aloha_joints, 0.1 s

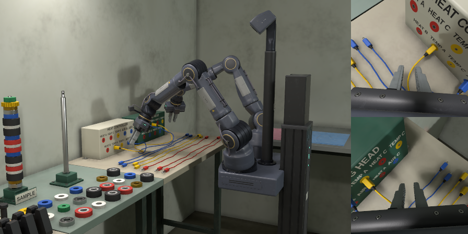R joints -28 35 -17 86 -43 55 78, 584 -201 119, 37 -34 -86, -69 -72 0, 18. L joints -19 36 -11 89 -51 49 83, 588 232 75, 36 35 -86, 70 -72 0, 24. Torso joints 378. Base. Camera -506 1948 526, 44 -88 -16, -90 -45 0
[-0.326, 0.631, -0.200, 1.557, -0.885, 0.864, 1.445, 0.22, -0.489, 0.606, -0.305, 1.500, -0.756, 0.954, 1.368, 0.16, 0.378, 0.000, 0.000, 0.000]

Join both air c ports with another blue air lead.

[-0.315, 0.650, -0.269, 1.511, -0.843, 0.955, 1.577, 0.22, -0.473, 0.635, -0.380, 1.501, -0.738, 0.989, 1.530, 0.22, 0.378, 0.000, 0.000, 0.000]
